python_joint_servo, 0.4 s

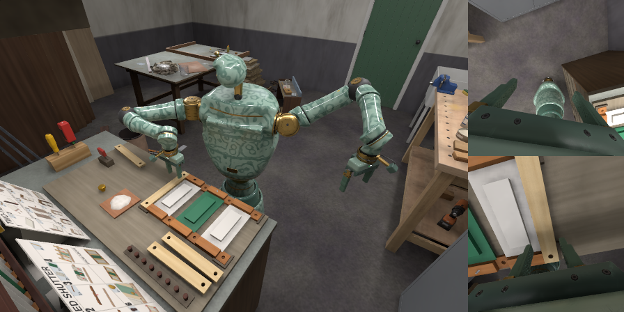R joints 97 60 -87 138 125 -111 129, 350 -221 91, 0 0 -100, -25 -97 0, 52. L joints 41 131 -39 113 149 -91 67, 282 537 218, 0 0 -100, 70 -71 0, 110. Torso joints 283. Base. Camera 1038 313 827, -75 -26 -61, -34 94 1
right.servo_j([1.686, 1.045, -1.520, 2.408, 2.187, -1.939, 2.246])
right.gripper.move(0.052)
left.servo_j([0.715, 2.288, -0.684, 1.979, 2.602, -1.596, 1.167])
left.gripper.move(0.110)
torso.move(0.283)
base.move(0.000, 0.000, 0.000)

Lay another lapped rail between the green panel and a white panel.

right.servo_j([1.687, 1.041, -1.521, 2.405, 2.187, -1.940, 2.248])
left.servo_j([0.713, 2.285, -0.683, 1.976, 2.602, -1.597, 1.167])
base.move(0.015, 0.050, 0.000)
